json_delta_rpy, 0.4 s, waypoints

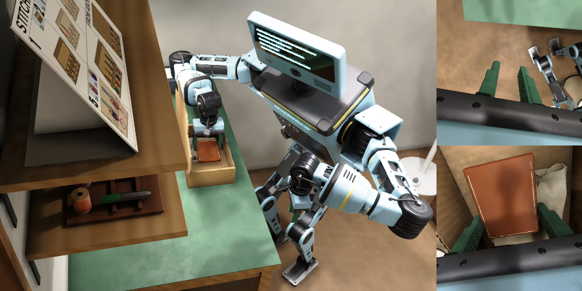R 369 -227 30, 4 4 -100, 86 -50 1, 85. L 411 245 113, 0 0 -100, -60 -80 0, 30. Base. Camera 1229 753 1255, -50 -53 -68, -76 65 5

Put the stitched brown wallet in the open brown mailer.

{"right": {"position": {"x": 0.2, "y": 1.9, "z": -2.1}, "rotation": {"roll": 0.1, "pitch": -0.1, "yaw": 0.0}, "grip": 0.67}, "left": {"position": {"x": -0.1, "y": -0.1, "z": 0.0}}, "base": {"forward": 0.0, "left": 0.1, "turn_left": 0.0}}
